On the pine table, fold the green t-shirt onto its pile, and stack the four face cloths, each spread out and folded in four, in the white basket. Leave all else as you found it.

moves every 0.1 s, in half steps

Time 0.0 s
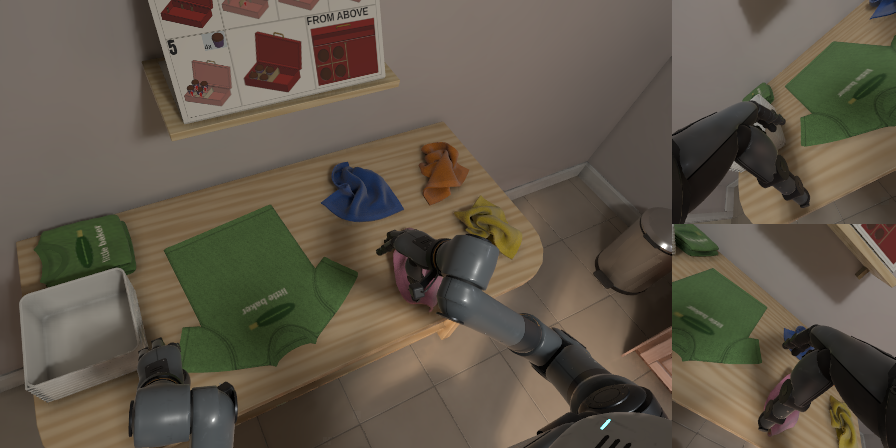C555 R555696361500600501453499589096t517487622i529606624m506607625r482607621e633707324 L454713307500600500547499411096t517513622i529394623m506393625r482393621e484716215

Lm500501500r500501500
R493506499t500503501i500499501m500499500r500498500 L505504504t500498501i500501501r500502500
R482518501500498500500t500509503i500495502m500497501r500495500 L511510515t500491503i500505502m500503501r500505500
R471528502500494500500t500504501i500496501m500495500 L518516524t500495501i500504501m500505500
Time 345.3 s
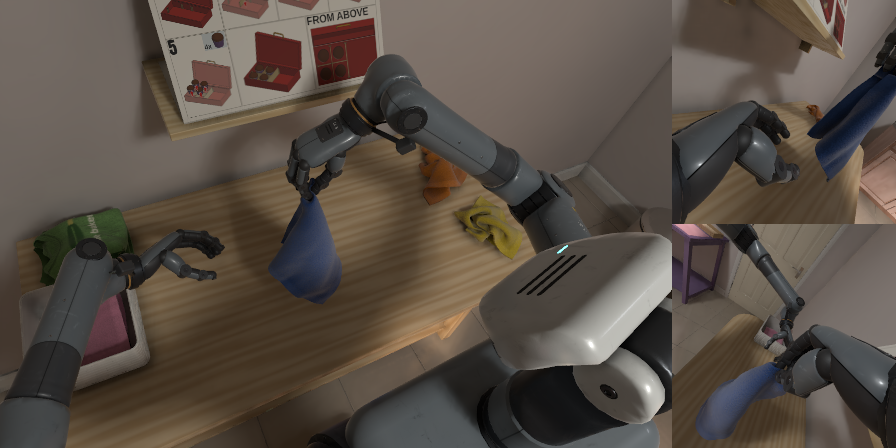C555 R508653376491600497406491466000t519545621i525559624m506556623r487553621e610651374 L462700362589546497496500400041t517482624i526424625m506423625r485423621e435652255

L520500539501512497500t500500499m500501500r500501500
L521500537501510497500t500500499r500501500
L521500534499508498500t500499500i500501500m500502500r500501500
L521500529499508498500r500501500
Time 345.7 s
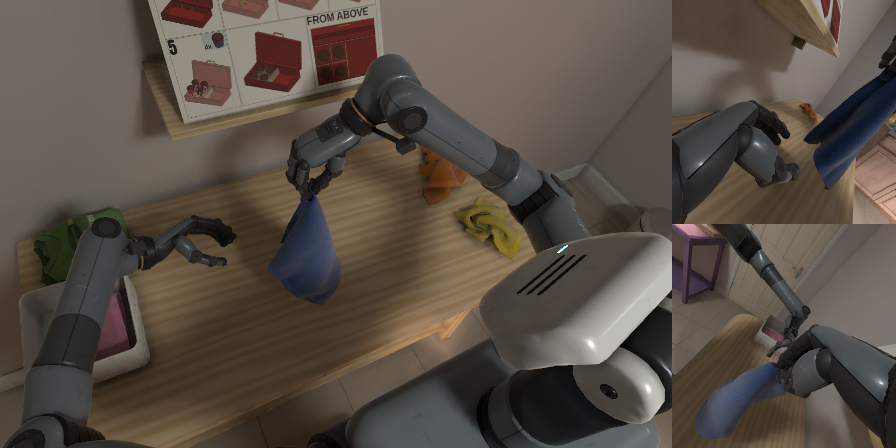C555 R508653376491600497406491466000t519545621i525559624m506556623r487553621e610651374 L466700369589544490489500401040t517481623i526425625m506425625r485424621e438656266

L525500527502508499500t500497500i500503499r500501500
L525502525500506500500t500499500i500501500m500501500r500501500
L528502525500506500500r500501500
L530502524500506500500t500501500i500499500r500501500
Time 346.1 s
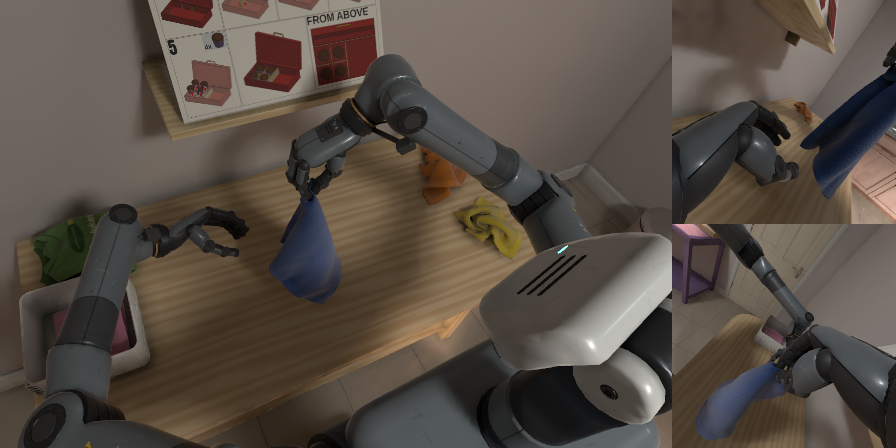C555 R508653376491600497406491466000t519545621i525559624m506556623r487553621e610651374 L472700375589543485483500401037t517480623i526426625m506426625r485425621e441658273

L532502523500506500500t500497500i500502500m500501500r500501500
L530504524500506500500t500499500i500501500r500501500
L533504525499506498500t500497500i500502500m500501500e514500538
L530504524500506500500t500501500i500499500r500501500
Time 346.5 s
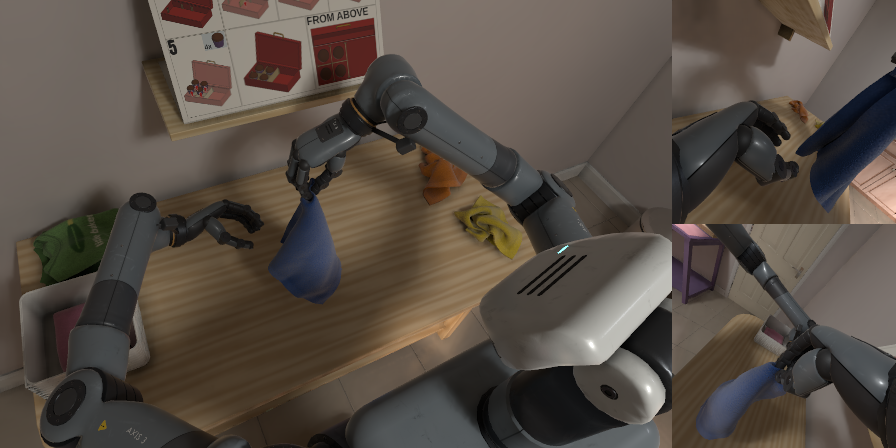C555 R508653376491600497406491466000t519545621i525559624m506556623r487553621e610651374 L479701380588543481479500402035t517478623i526427625m506427625r485426621e444659280

L529504523500506500500i500501500m500501500
L528504521t500501500i500500501r500501500
L526504517500504500500i500501500
L522504515500504500500t500499500
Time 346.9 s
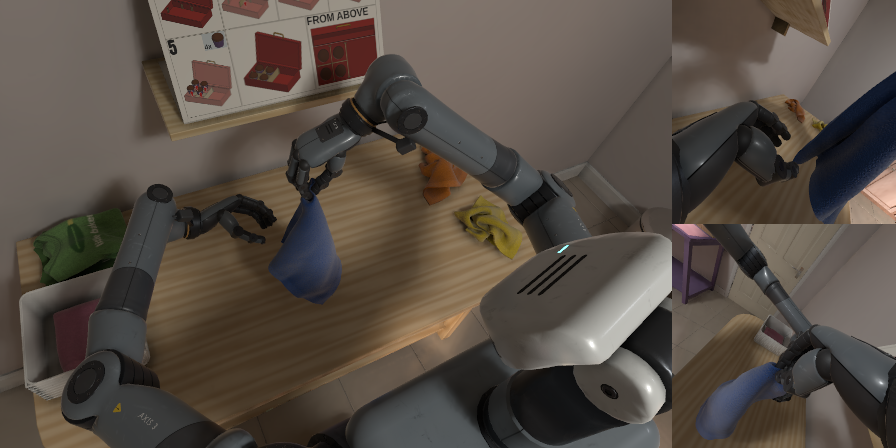C555 R508653376491600497406491466000t519545621i525559624m506556623r487553621e610651374 L485702384588543477475500403035t517479623i526428625m506428625r485427621e447659287

L517502513
L513502511500502500500
L507500505
hold
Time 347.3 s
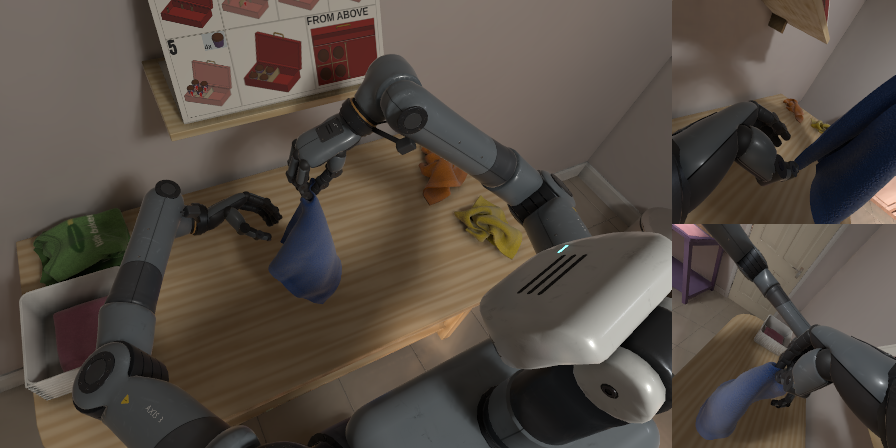C555 R508653376491600497406491466000t519545621i525559624m506556623r487553621e610651374 L487702386587543476474500404034t517479623i526428625m506428625r485427621e449660290

hold
L505500497r500501500
L512502493t500501500
L519504489t500496500i500502500m500501500
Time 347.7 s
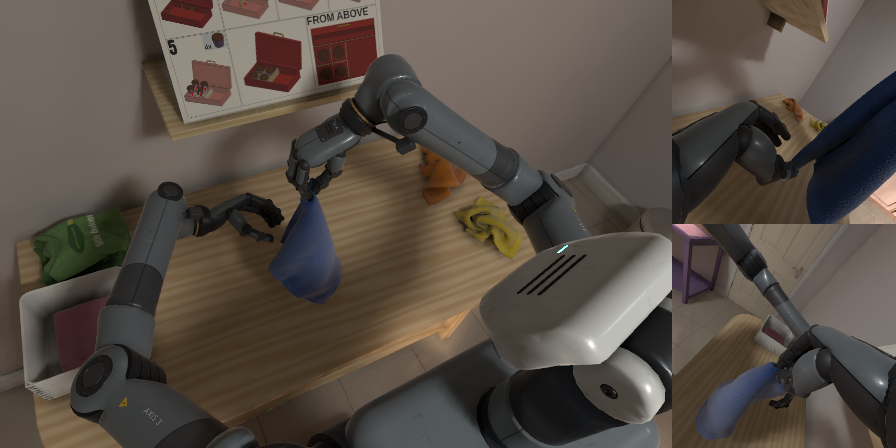C555 R508653376491600497406491466000t519545621i525559624m506556623r487553621e610651374 L489702385587543476474500404034t517479623i526428625m506428625r485428621e449660289

L521504488t500499500i500501500r500501500
L521502488501500497500t500496500i500502500m500502500
L520502491t500501500i500500501m500501500
L520502495500500500500i500499500
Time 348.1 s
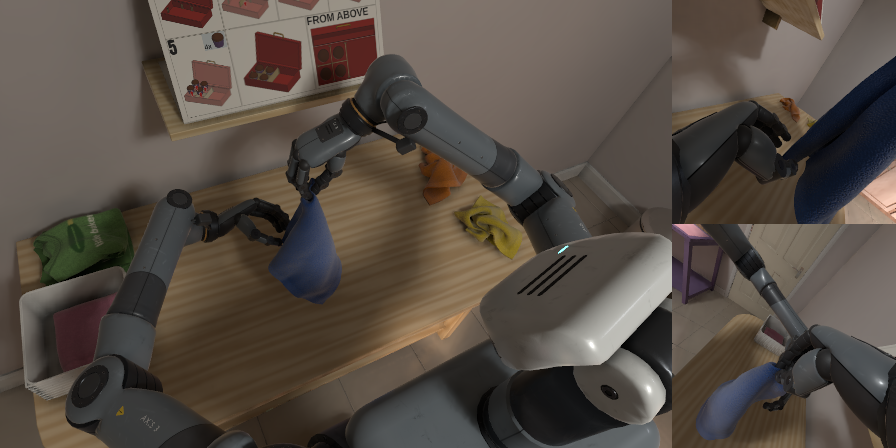C555 R508653376491600497406491466000t519545621i525559624m506556623r487553621e610651374 L493703383588542476474500404030t517476623i526429625m506429625r485429621e448661286

L520502498i500499500
L520502498e497496499
L518502499
L516502500
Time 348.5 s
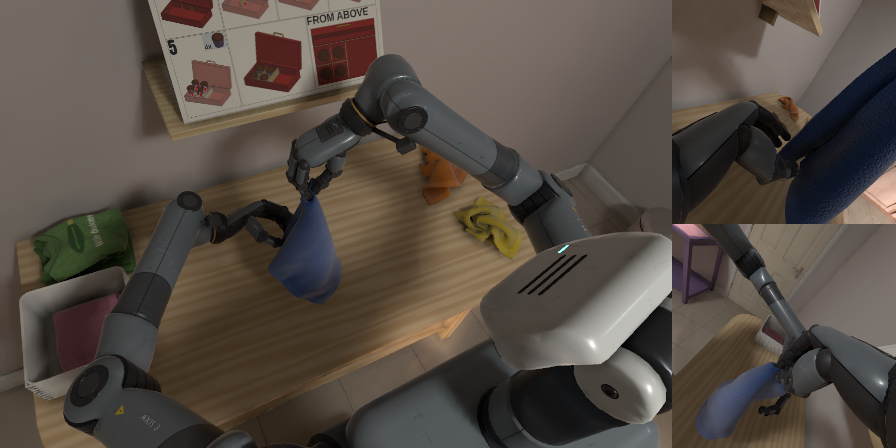C555 R508653376491600497406491466000t519545621i525559624m506556623r487553621e610651374 L497704383588542476474500404032t517478623i526429625m506429625r485429621e448661285

L515502498
L511502499
L507502501
hold
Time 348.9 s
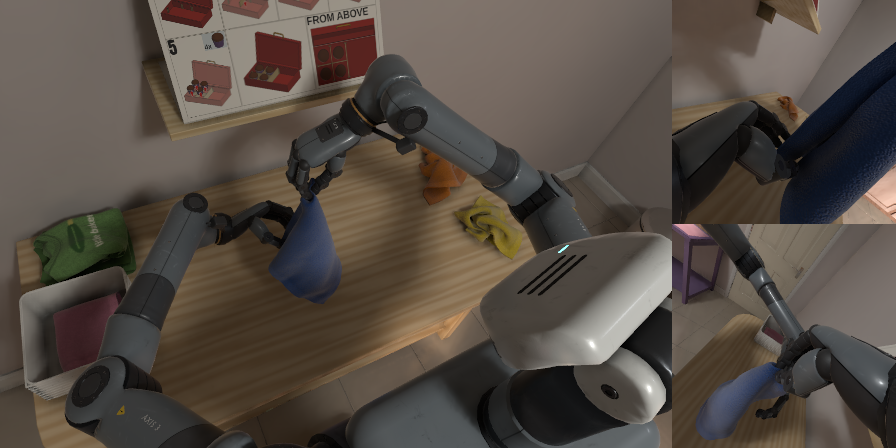C555 R508653376491600497406491466000t519545621i525559624m506556623r487553621e610651374 L499704382588542476474500404032t517478623i526429625m506429625r485429621e448662285

hold
Lr500501500
Lt500496500i500503500m500501500
Lt500498500m500502500r500501500
Lt500496499r500502500
Lt501487497i499507498m500505499
Lt500498500i500502500m500501500
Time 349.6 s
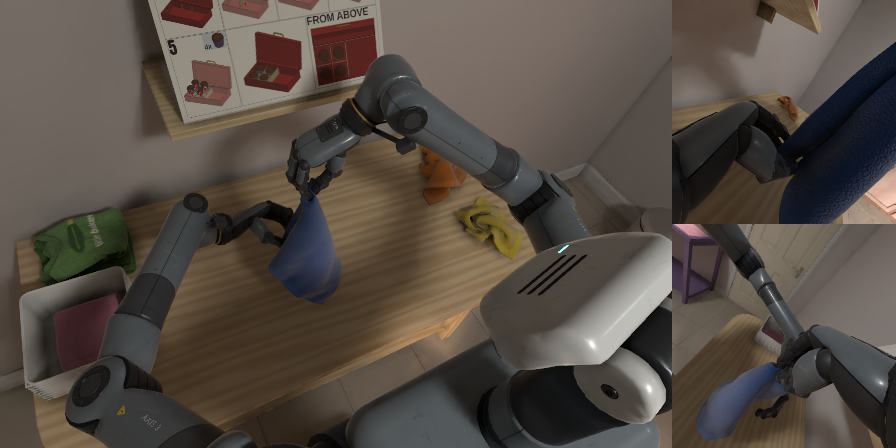C555 R508653376491600497406491466000t519545621i525559624m506556623r487553621e610651374 L499704383588542476474500404023t517472622i525433624m506432624r485431621e448662285

Lt500493499i500505499m500502499r501506500
Lt499503502i500500501m500502501r500504500
Lt500494499i500504499m500503499r501506500
Lt500503501i500499500m500501500r500500501
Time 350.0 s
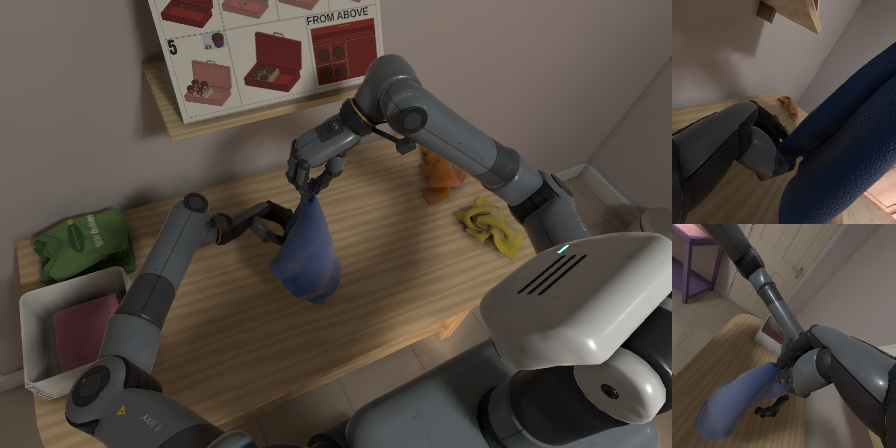C555 R508653376491600497406491466000t519545621i525559624m506556623r487553621e610651374 L499704382588542476474500404016t517469623i525436624m506435624r486436621e448662285

Lt500497500i500502500m500501500r500503500
Lt501488496i499507498m500504499r500503500
Lt500500501i500502501m500504501r500502500
Lt501493498i500503499m500502499r500503500
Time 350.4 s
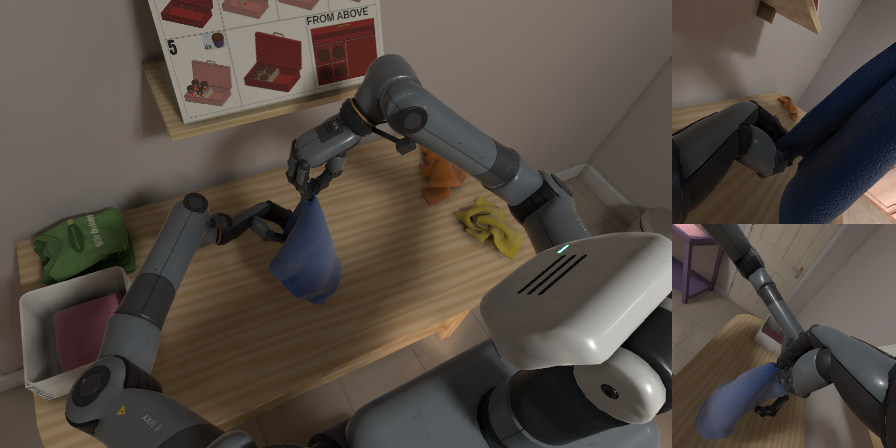C555 R508653376491600497406491466000t519545621i525559624m506556623r487553621e610651374 L499704383588542476474500404005t517461621i525441623m506438624r486439621e448662285

Lt499507503i500497502m500500501r500499500
hold
Lt499503502i500499501m500501501r500502500
Lt500498500i500502500m500501500r500505500
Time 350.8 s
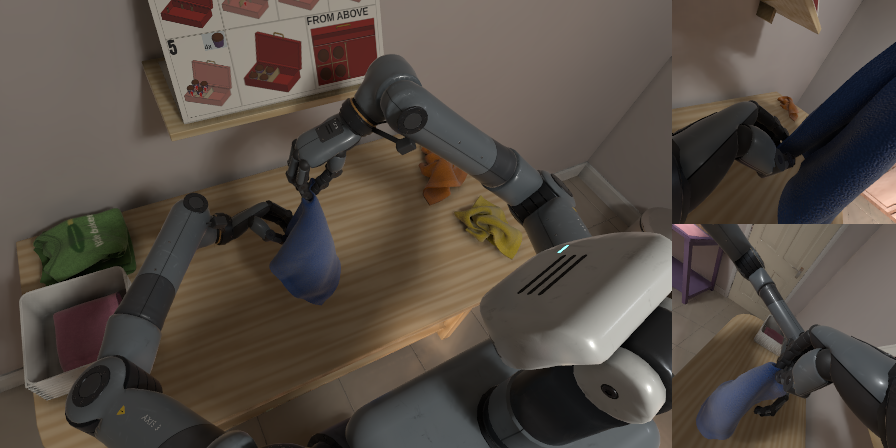C555 R508653376491600497406491466000t519545621i525559624m506556623r487553621e610651374 L499704383588542476474500404012t517467624i525438625m506438625r486439621e448662285

Lt501489497i499507498m500503499r501506500
Lt500495500i499505500m500505500
Lt500497500i500504500r500505500
Lt500499501i500503500m500504500r500505500
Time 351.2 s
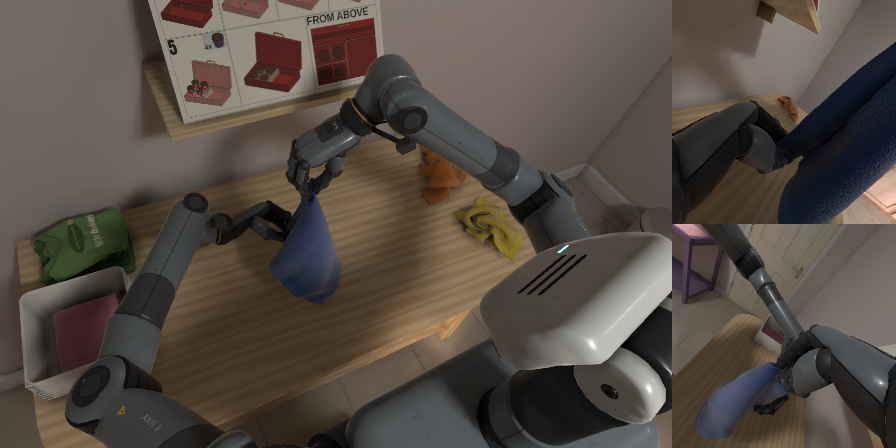C555 R508653376491600497406491466000t519545621i525559624m506556623r487553621e610651374 L499704383588542476474500404001t517461623i524443625m506443625r487445621e448662285

Lt500496500i499505500m500505500r500505500
Li499505500m500505500r500506500
Lt500494500i499506500m500505500
Lt500497499i499508498m500506499
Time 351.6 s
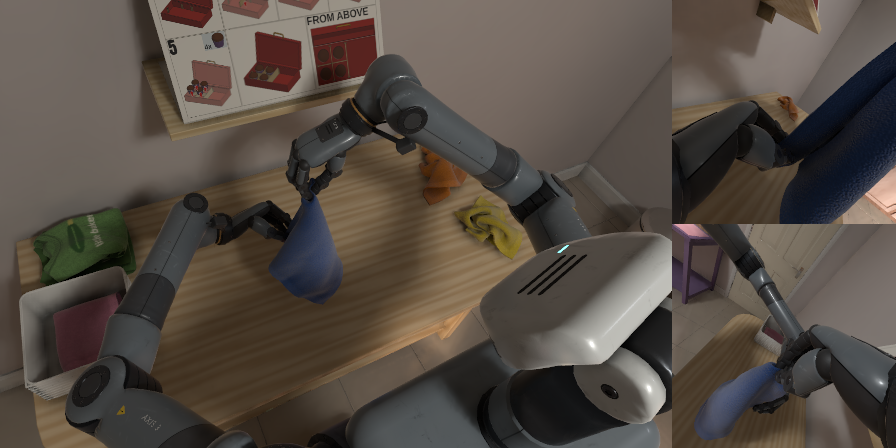C555 R508653376491600497406491466000t519545621i525559624m506556623r487553621e610651374 L499704383588542476474500404000t516462625i524445626m506446626r487452621e448662285

Lt501492498i499506498m500503499
Lt503477491i499515494m500508496
Lt505464483i498521491m500511494
Lt506458478i498525488m500513493
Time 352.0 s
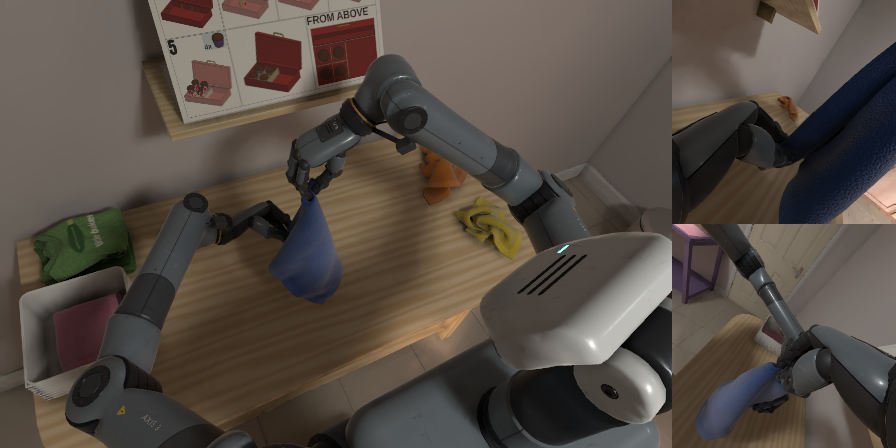C555 R508653376491600497406491466000t519545621i525559624m506556623r487553621e610651374 L499704383588542476474500404000t516461625i524447625m506448625r487453621e448662285

hold
hold
hold
hold
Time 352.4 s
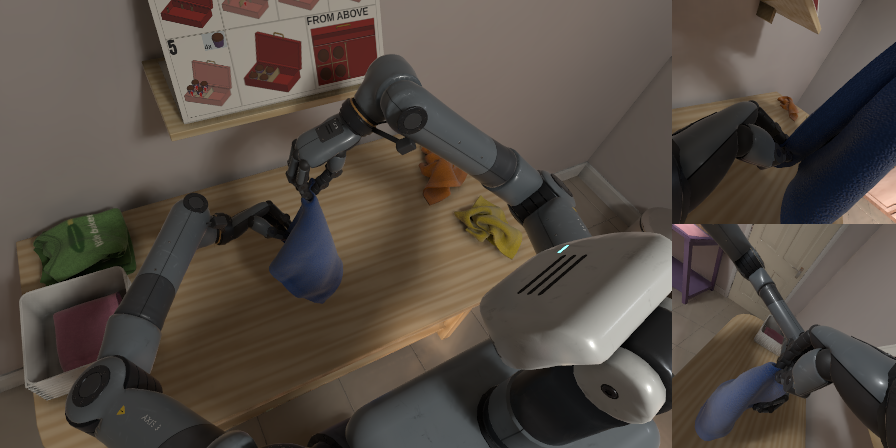C555 R508653376491600497406491466000t519545621i525559624m506556623r487553621e610651374 L499704383588542476474500404000t515459624i524448625m506448625r487453621e448662285

hold
hold
hold
hold
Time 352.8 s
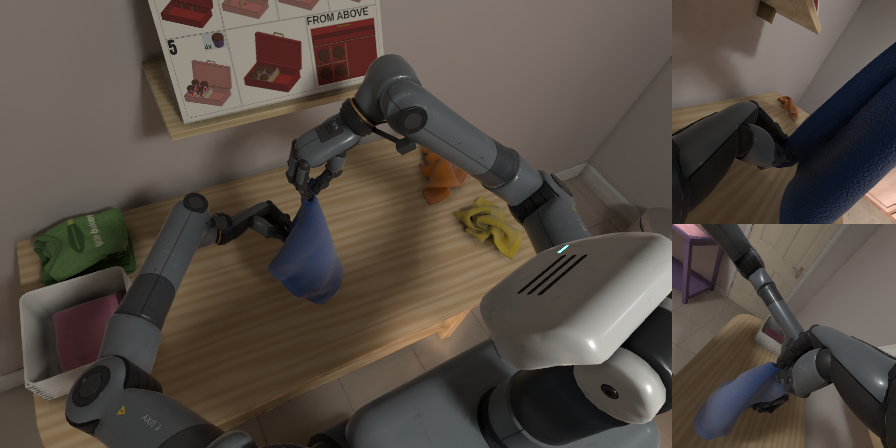C555 R508653376491600497406491466000t519545621i525559624m506556623r487553621e610651374 L499704383588542476474500404000t515459624i524448625m506448625r487453621e448662285

hold
hold
hold
hold
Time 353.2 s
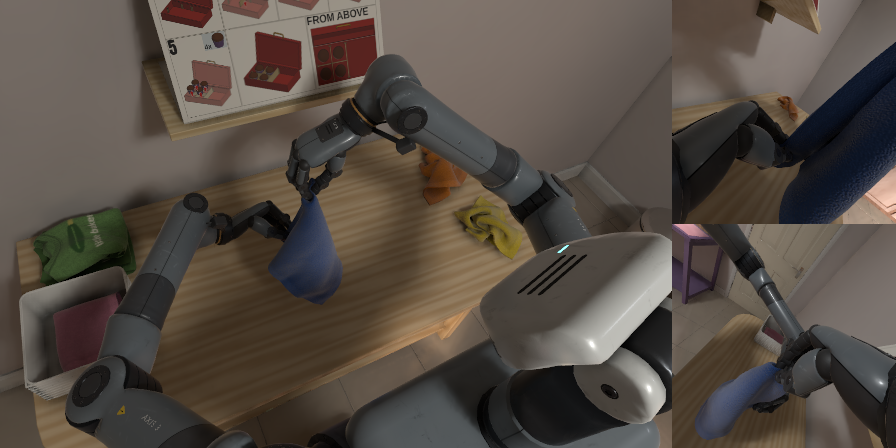C555 R508653376491600497406491466000t519545621i525559624m506556623r487553621e610651374 L499704382588542476474500404000t515459624i524448625m506448625r487453621e448662285

hold
R506502503499504498500 L497494495501500502500
R510504506497506499500 L491488492501500506500
R514506508496508498500 L484482488503500510500
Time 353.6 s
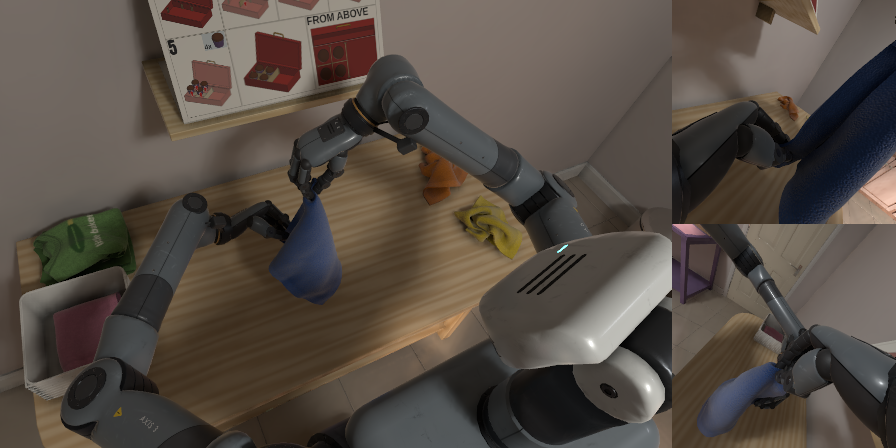C555 R509653376492600496406491468000t519545621i525559624m506556623r487553621e611651374 L498703382587544476474500404000t515459624i524448625m506448625r487453621e447661284

R517508509496510498500 L483478487503500510500
R520508511495512498500 L481478483503500510500
R521510513495514498500 L478476482504500511500
R521512513494514497500 L478474481505500513500
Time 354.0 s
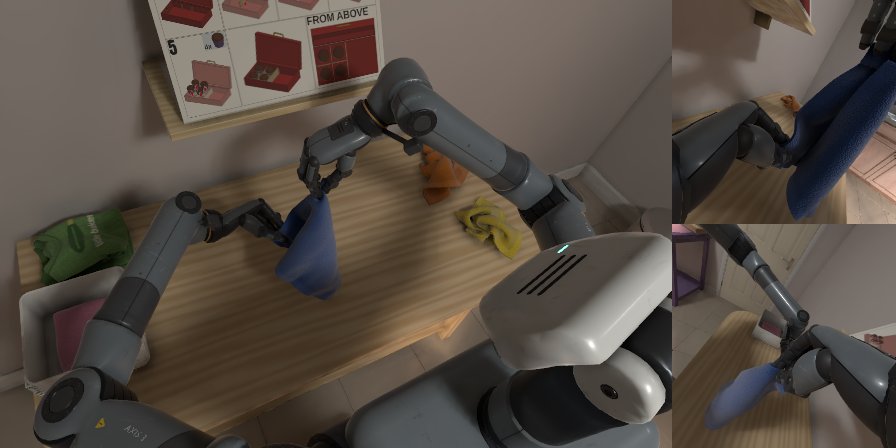C555 R513655379493600493403491477000t519544621i525559624m506556623r487553621e615652373 L494699378583551478474501403000t515459624i524448625m506448625r487453621e442656279

R521512513494514497500 L478472481503500514500
R521512513494514497500 L478472481503500514500
R521512513492514498500 L478472481504500516500e480464477
R520514511492516498500 L480470481504500516500e480460477
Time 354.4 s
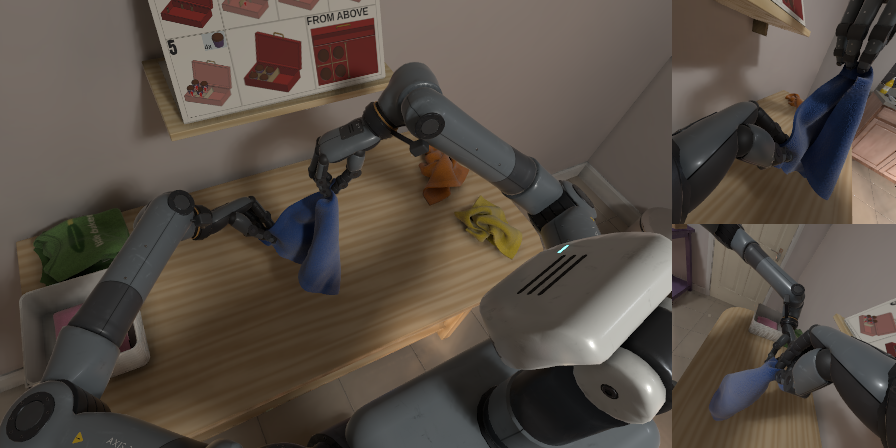C555 R518658382494599489401492488000t519544621i525559624m506556623r487553621e620654371 L489693374577561480474501403000t515459624i524448625m506448625r487453621e437650273

R518514511492516498500 L481470483506502515500
R513514511492514498500 L484472484505502513500
R509516508492514498500 L486472487503500514500
R507518508493514499500 L489472488504500516500
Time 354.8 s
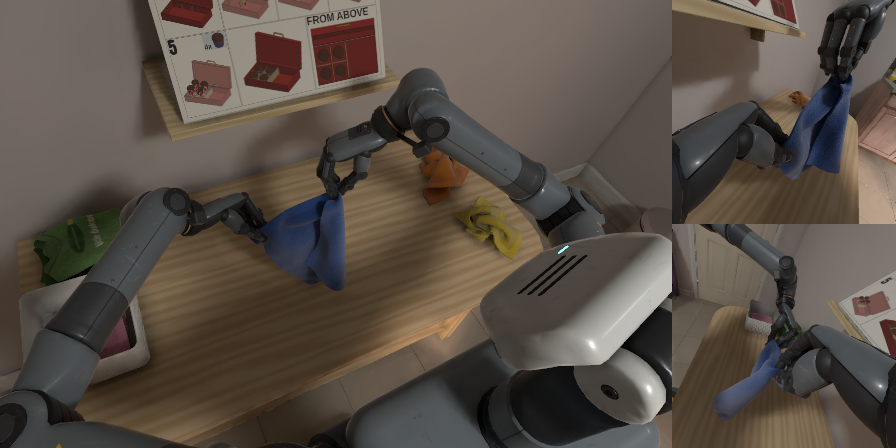C555 R521661384494598483400494500000t518544621i525559624m506556623r487553621e624655369 L485687371569570482474501404000t515459624i524448625m506448625r487453621e434643269

R506518506491514500500 L492472486506500515500
R505520504490512499500 L493472488506500515500
R505524504490512499500 L493470488504500516500
R505528504488512500500 L493470488504500516500
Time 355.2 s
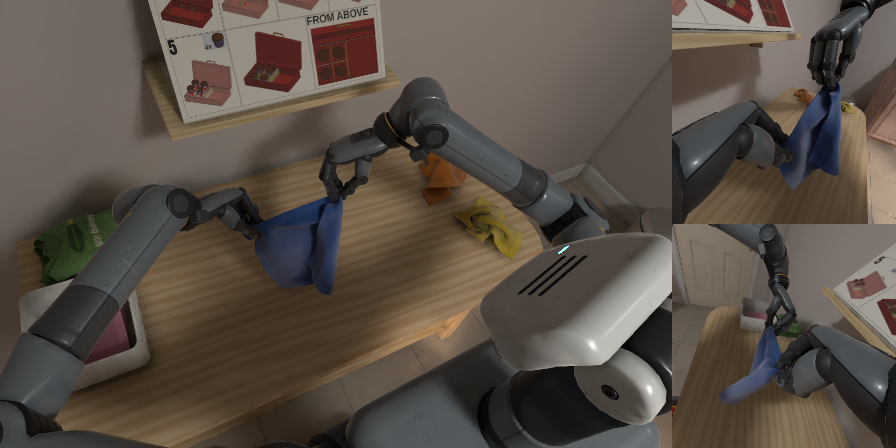C555 R522666385492597477401494510000t518545621i525559624m506556623r487553621e626657367 L483681369561578485473502404000t515459624i524448625m506448625r487453621e433637265

R503528505488514500500 L493470488506500515500
R502528503488514500500 L494470490506500515500
R504528502487512501500 L496470489506500515500
R505530504488512502500 L496470489504498516500
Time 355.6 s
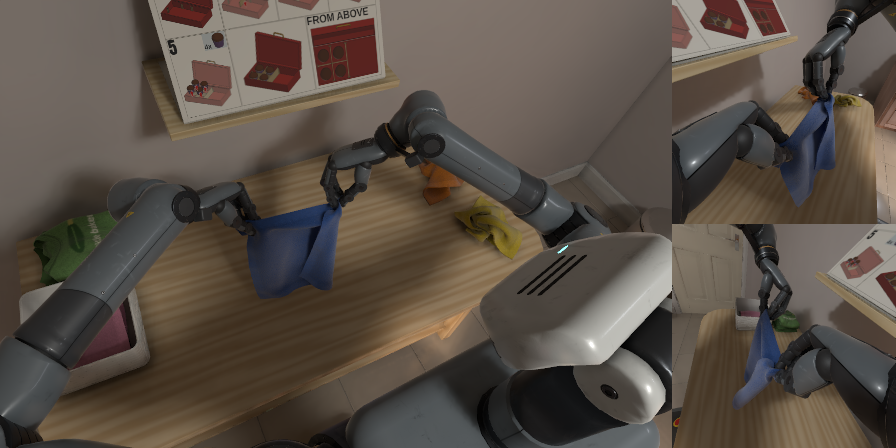C555 R522672385489594468402495520000t518545621i525559624m506556623r487553621e629661365 L481675366551585489473504404000t515459624i524448625m506448625r487453621e432631261

R503530505488514502500 L497470490505498518500
R502530503488514502500m500491496 L498472492507500517500
R502528503487512501500 L498474492506500515500e500470488
R503526505489512501500e510508490 L498474492505500513500
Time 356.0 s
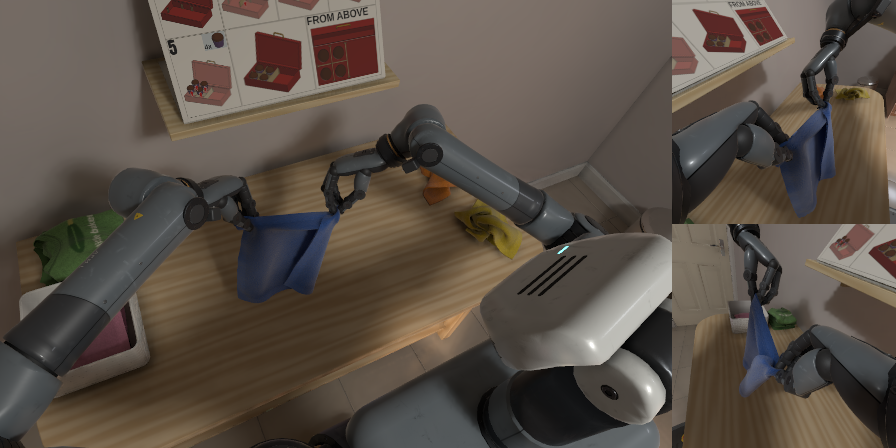C555 R522678386484591461404496529000t518545621i525559624m506557624r487553621e630664362 L480670365540591493474505404000t515458624i524447626m506448625r487453621e431625258

R503526505489512501500i498479491 L499474494506500515500
R502526503489512501500 L502474495506498515500
R501528502487514501500t504527485 L504476495506498515500
R497526502488514502500 L502474496506500515500
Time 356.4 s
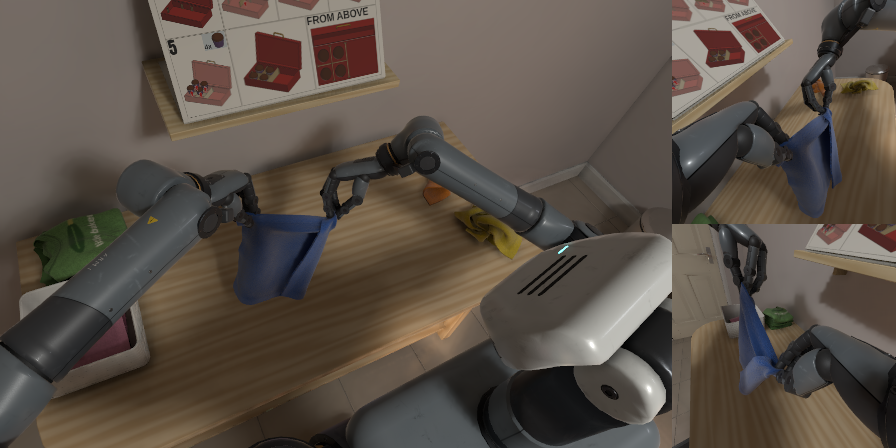C555 R521683386478586454408497538000t517545621i525559625m506558625r487553621e632667360 L481665364530595498474506404000t516458624i524446626m506448625r487453621e432621256

R493528499489514501500 L503474498506500515500
R489530497489514501500m500488494r500499500 L504474500506500515500
R488530495488514502500 L506472499506502515500
R487528493488514502500 L508474498505502513500
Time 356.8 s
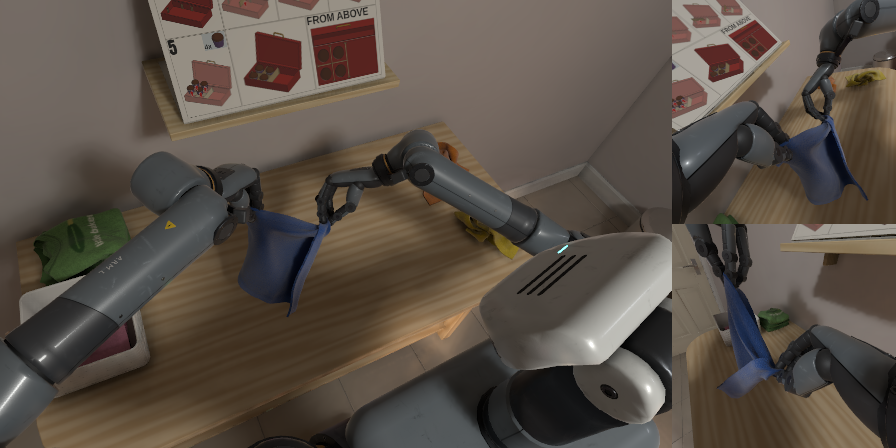C555 R518688385470580449412497547000t517546621i525559625m506558625r487552621e632671357 L483661363519598501472507404000t516457624i524446626m506448625r487453621e432618256

R485526494489514501500 L509474500507500512500
R484526493489512501500 L510476501507500512500
R484524493490512503500 L507478501505502513500
R485524494492510502500 L507480501504502511500
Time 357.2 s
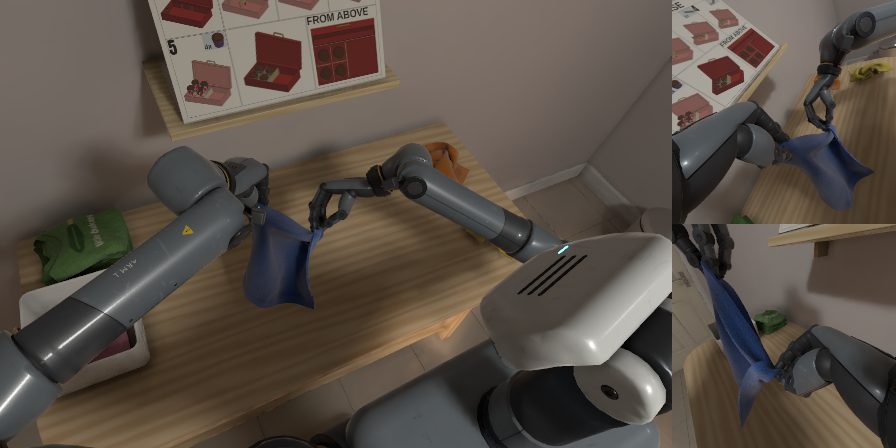C555 R514692383462575445417499556000t517546620i525559625m506558625r487552621e630675354 L484657364509599505471508404000t516457624i524446626m506448625r487453621e432617257

R487522493492510502500 L507480501505500509500
R491520496494508501500 L505482502504500507500
R494516497496506500500 L504484500503502505500
L503486501
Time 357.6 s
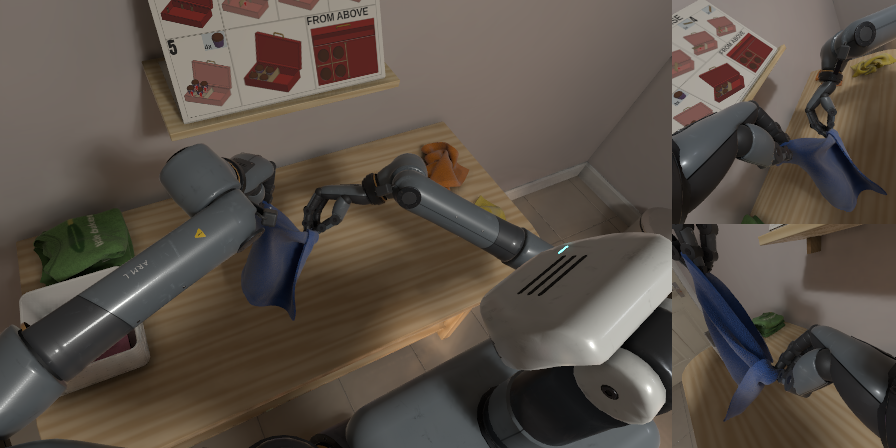C555 R511694382457570443420500560000t517546620i525559625m506558625r487552621e629678352 L486655364503600507470508405000t516457624i524446626m506448625r487453621e432616259

R502510499 L498488501503500501500
hold
L498492501
hold
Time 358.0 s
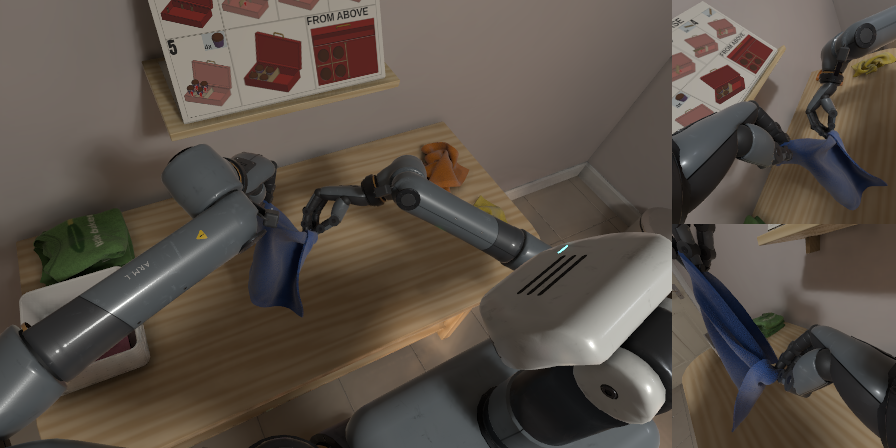C555 R511694381457570443420500561000t517546620i525559625m506558625r487552621e629678352 L486655364502600508470509405000t516457624i524446626m506448625r487453621e432616259

hold
R502504499
R499500498t504524488i498479492m500489495
R498498497t503517492i499483494m500491496
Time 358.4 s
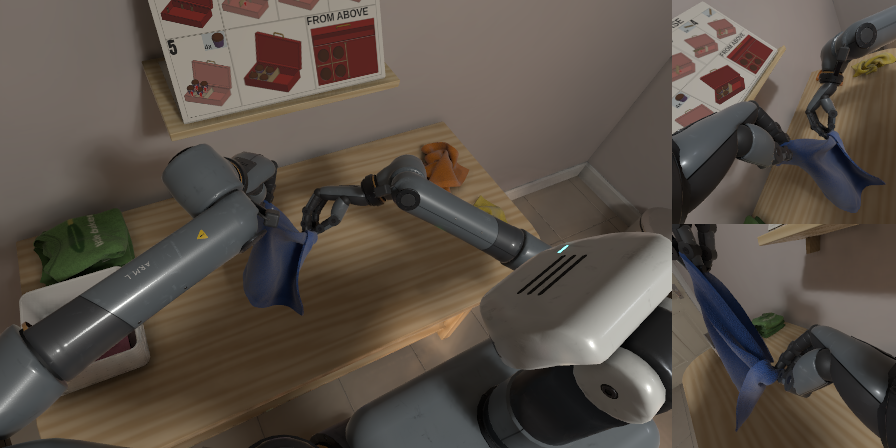C555 R510694381457570443421500561000t517546621i525559625m506558625r487552621e629678352 L486655364502600508470509405000t516457624i524446626m506448625r487453621e432616259

R497498495499500498500t502514494i499486495m500493497
R498500497t502509496i499489496m500495497r500501500
Rt501498500i500495498m500499498r500505500
R501502502500500500500t500490502i500500499m500502499r499508500
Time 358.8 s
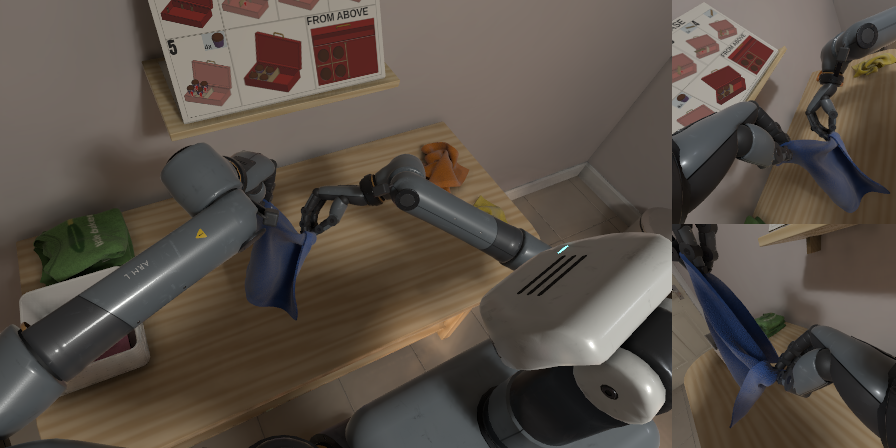C555 R510693381457570443421501561000t517544621i525559625m506558625r487553621e629678352 L486654364503600508470509405000t516457624i524446626m506448625r487453621e432616258

Rt500490503
R502500499498500501500t500487502i500504500m500506501r499507500
Rt500493501i500504501m500503501r500504500
R500500500499500503500t500493500i501506501m500506500r499506500
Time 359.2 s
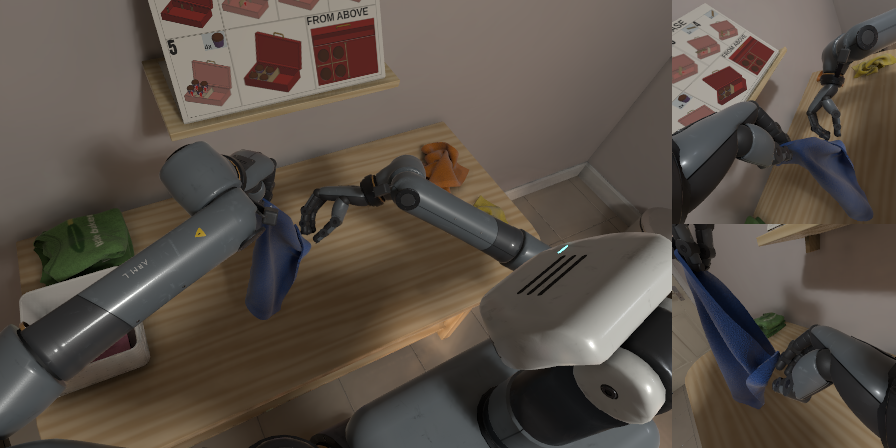C555 R510694381456569442421501561015t517531624i525562624m506562625r486562621e629678352 L486654364503600509470509405000t516457624i524446626m506448625r487453621e432616258

R500500500498500504500t500499500i500502500m500502500r500502500
R503500501497502502500t500495500i501505500m500506500r499506500
R503498501497502502500t500499500i500502500m500501500r500502500
R501498502497500502500t500495500i501505500m500505500r500505500
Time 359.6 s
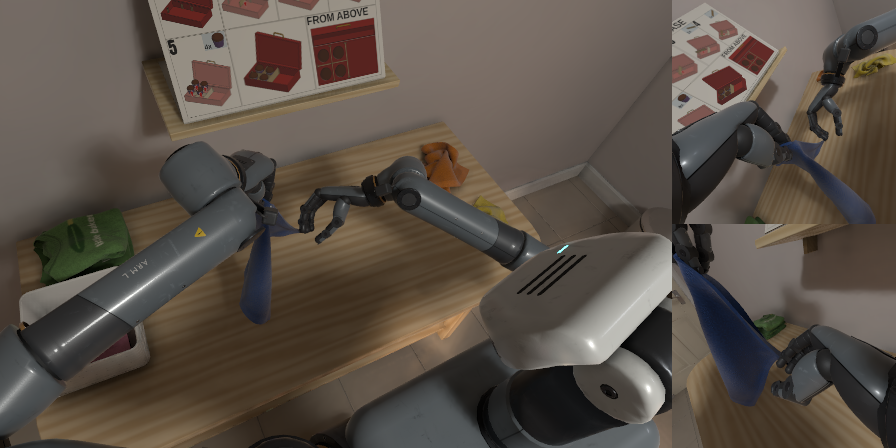C555 R510694381454567441421501562023t517527624i525566625m506567625r486567621e629678351 L486654364503600508470509405000t516457624i524446626m506448625r487453621e432616258

R501500502497500502500t500499500i500501500m500501500r500501500
R505502502496502505500t500496500i500504500m500504500r500504500
R510504501494502506500t500498500i500501500m500501500r500501500
R518504504494502506500t500496500i500504500m500504500r500504500
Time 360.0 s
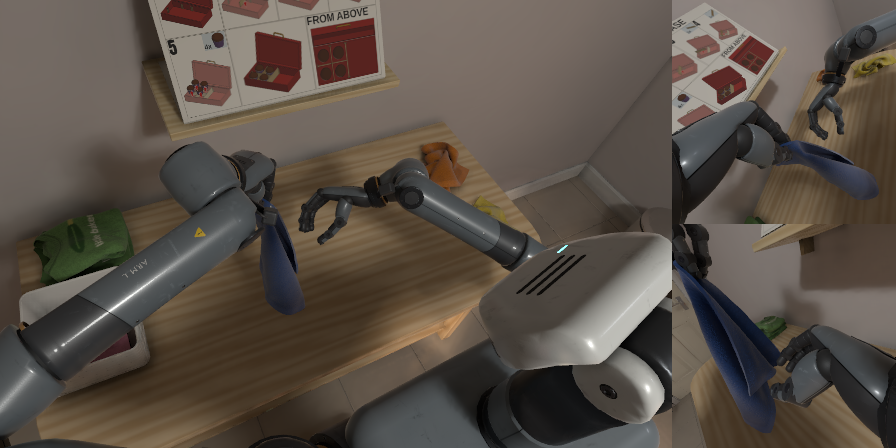C555 R511694381452563439422500562029t516524624i526570625m506570625r485570621e630679350 L486654364503600508470509405000t516457624i524446626m506448625r487453621e432616258

R526504509492504507500t500499500i500501500m500501500r500501500
R531506510492504507500t500497500i500503500m500503500r500503500
R534508511491504508500r500501500
R534508511491504508500t500497500i500503500m500503500r500502500
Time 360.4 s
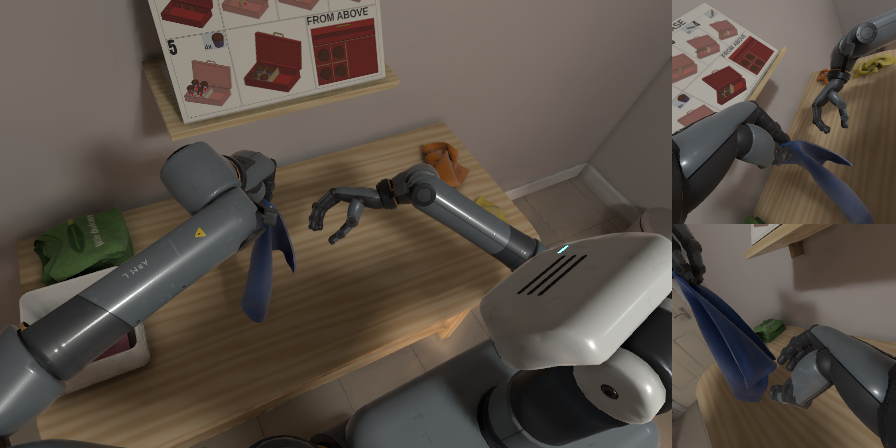C555 R517695383447557437424500565034t516521624i526572625m506572625r485573621e635680346 L486654364503600508470509405000t516457624i524446626m506448625r487453621e432616258

R534508511491504508500
R533506509492502507500r500502500
R530506508493502504500t500498500i500501500m500501500r500502500
R525506507493502504500
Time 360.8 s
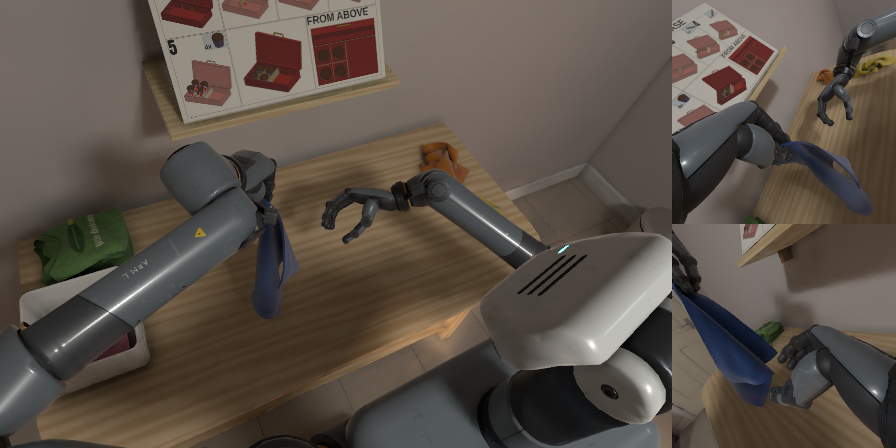C555 R524696385443551435425500566038t516519624i526574625m506574625r485575621e638681342 L486654364503600508470509405000t516457624i524446626m506448625r487453621e432616258

R517504506496502505500
R508502502
R503500501
hold
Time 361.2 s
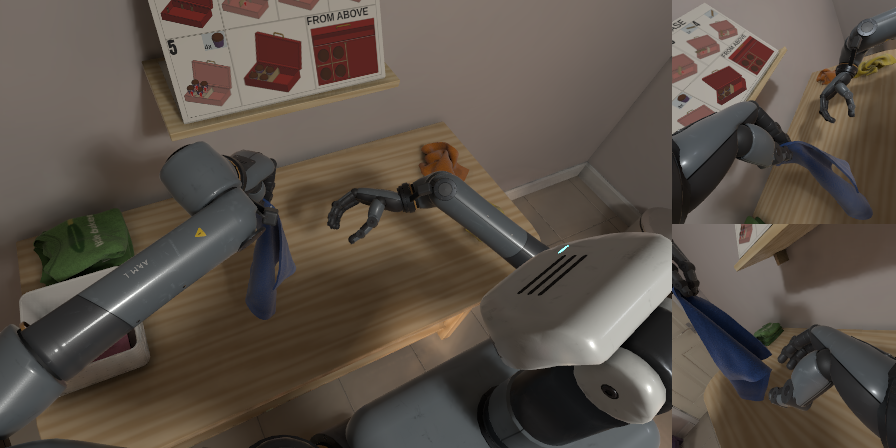C555 R527697386441548435426500567040t516518624i526575625m506575625r485575621e639681340 L486654364503600508470509405000t516457624i524446626m506448625r487453621e432616258

hold
hold
hold
hold
